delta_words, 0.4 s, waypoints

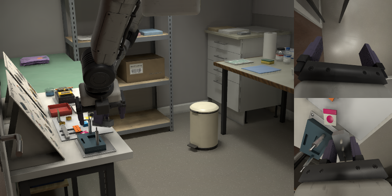R -205 527 1421, -17 98 -3, 37 9 92, 35. L -131 328 924, -8 83 55, 97 -5 22, 94. Base. Camera 601, -1 30 95, 100 4 0

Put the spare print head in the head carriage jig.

R right 16 up 3 near 43 tipaway 5 cw 40 tipright 3 close 35 L right 0 B500500500
